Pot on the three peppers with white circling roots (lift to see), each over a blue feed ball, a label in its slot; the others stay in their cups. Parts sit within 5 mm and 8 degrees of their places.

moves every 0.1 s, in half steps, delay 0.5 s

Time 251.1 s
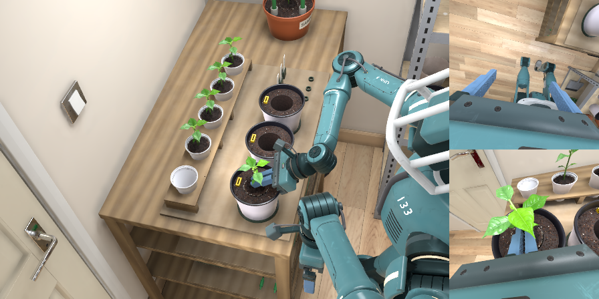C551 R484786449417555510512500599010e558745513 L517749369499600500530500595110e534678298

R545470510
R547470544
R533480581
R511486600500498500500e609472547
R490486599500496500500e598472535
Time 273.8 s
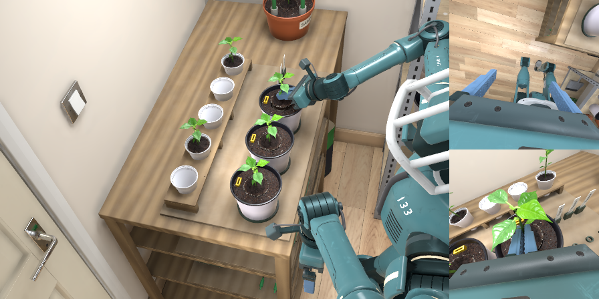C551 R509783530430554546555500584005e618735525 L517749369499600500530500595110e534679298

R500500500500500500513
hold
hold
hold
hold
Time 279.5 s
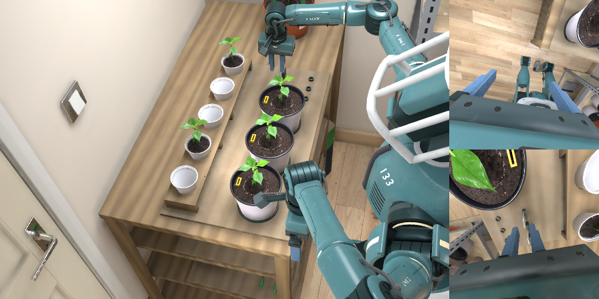C551 R509783561499600501404499529022e583726545 L511749388499600500530500595110e528678317

hold
hold
hold
hold
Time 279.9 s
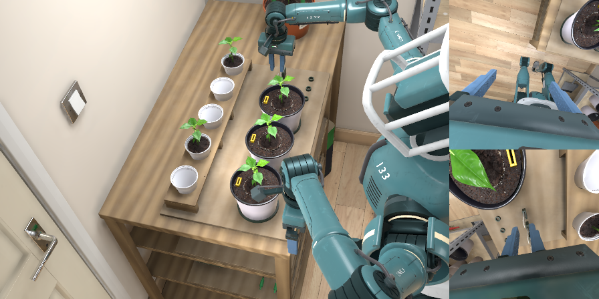C551 R509783562499600501404499530022e584726549 L510749392499600500530500595110e527678320

R499512502490500503500
R498522503481500506497
R499534504475500507500
R499538504475500507497
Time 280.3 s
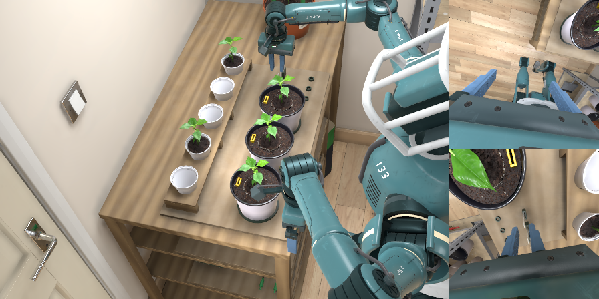C551 R509783561499600500404499529022e584726549 L510749392499600500530500595110e527678321

R497538500481500506500
R498534496490500503497
R498522496
R501508498500500500497
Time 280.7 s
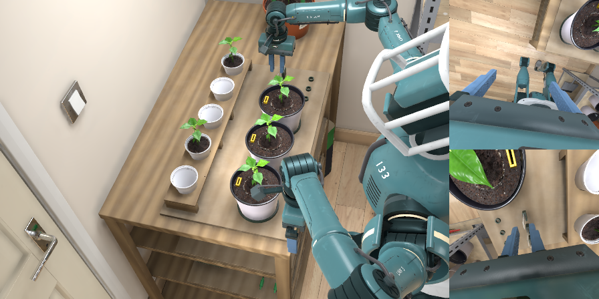C551 R509786562498600494404500529019e584727549 L510749392499600500530500595110e527678321

R500500500
R500500500500500500497
hold
R500500500500500500497
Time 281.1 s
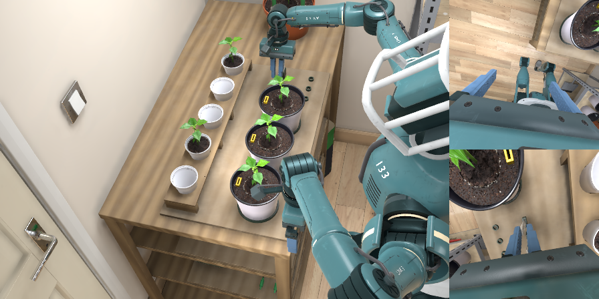C551 R509794562494598480404500529013e583730549 L510749393499600500530500595110e527678321

hold
hold
hold
R502470501
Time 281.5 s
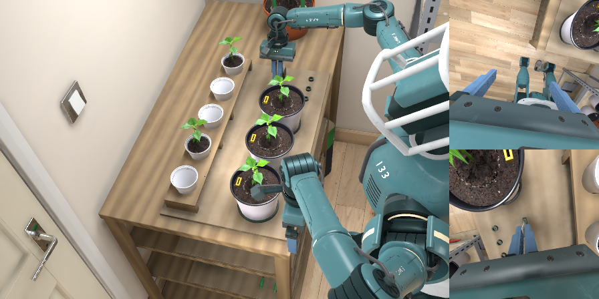C551 R509795562494598480404500529003e583731549 L510749393499600500530500595110e527678321

R498436499
R487410491
R474402481
R461402472
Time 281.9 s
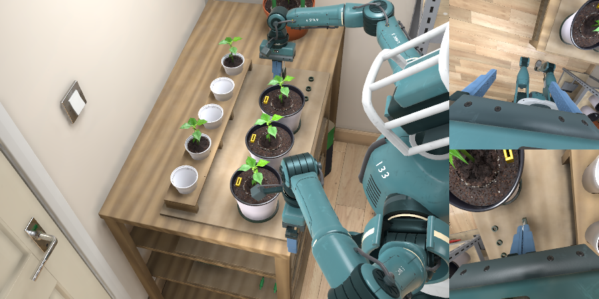C551 R509795562494598480404500529000e583731549 L510749393499600500530500595110e527678321

R453408459e456460485
R450426439e457462484
R453446419
R459470403
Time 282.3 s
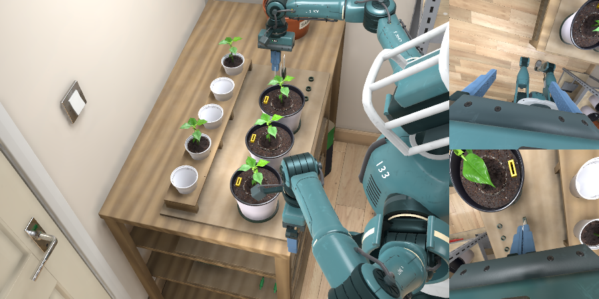C551 R507781561494598480404500529000e583728549 L510749393499600500530500595110e527678321

R463488394
R465498392
R467502392
R467502392e463482480
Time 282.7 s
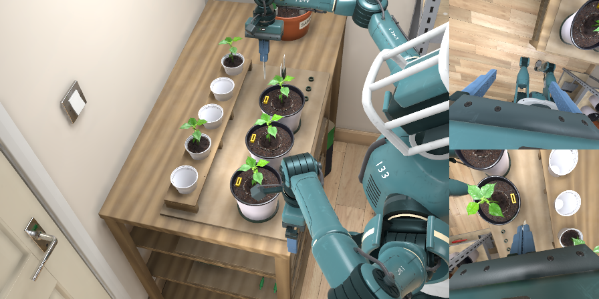C551 R498763550494598481404500530000e575720546 L510749393499600500530501595110e527678321

R466500391
R465498392
R466500391
R467500392
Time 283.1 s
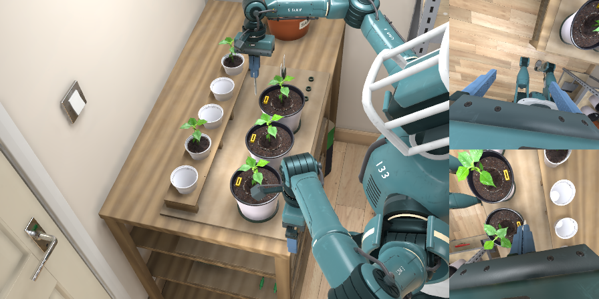C551 R490760528494598481404500530000e569718544 L510749393499600500530501595110e527679321

R467500392
R467500389
R471500390e444486447
R481502390e452484447
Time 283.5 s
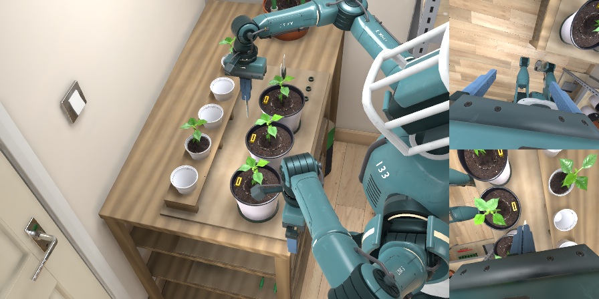C551 R482760505494598481404500530000e559714539 L510749393499600500530501595110e527678321

R493504394e459486451
R504508409
R508506434
R506504465
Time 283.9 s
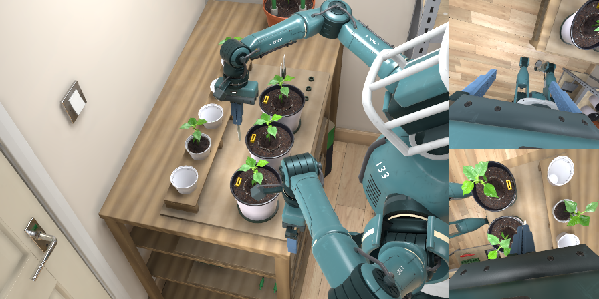C551 R476761481494598480404500530000e547713530 L510749393499600500530501595110e527678321

R504502488
hold
hold
hold
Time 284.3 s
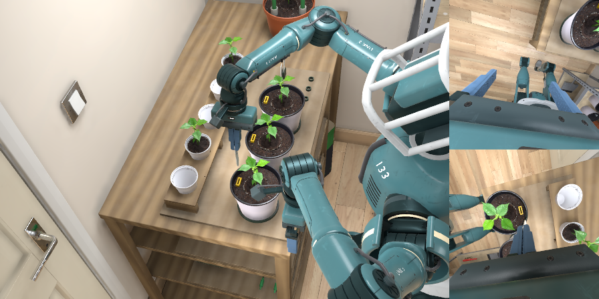C551 R475762460494598480404500529000e538710519 L510749392499600500530500595110e527679321

R495508486
R492518474
R493524475
R498524486
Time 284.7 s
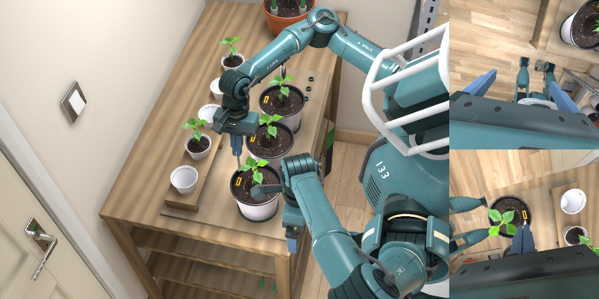C551 R476762458494598480404500529000e537710518 L510749393499600500530500595110e527679321

R499524494
R498526499
R500532500
R500540500
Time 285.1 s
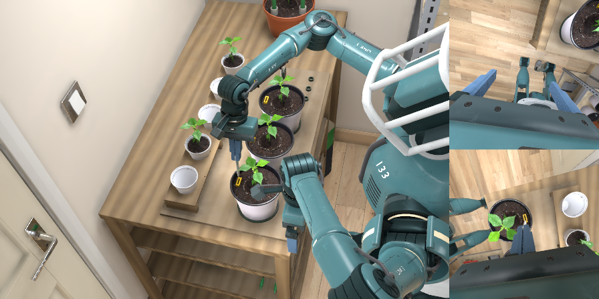C551 R475764454494598480404500529000e535710516 L510749393499600500530500595110e527679321

R499542502
R499540502
R500524500
hold
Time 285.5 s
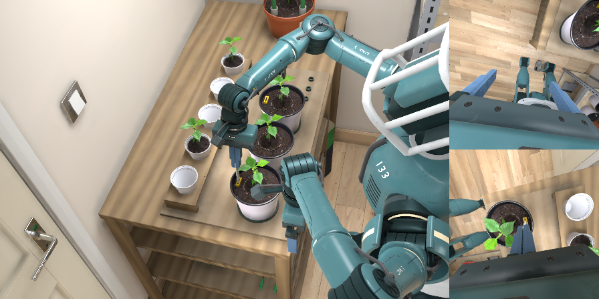C551 R474770453494598480404500529000e534713515 L510749393499600500530500595110e527679321

R500504500
hold
R500504500501498498510
R500504500501498498509
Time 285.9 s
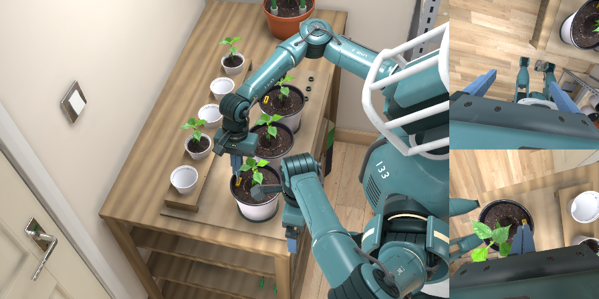C551 R474778453494598480404500529000e533717515 L510749393499600500530500595110e527679321

R500504500500500500500
hold
hold
R500498500
hold
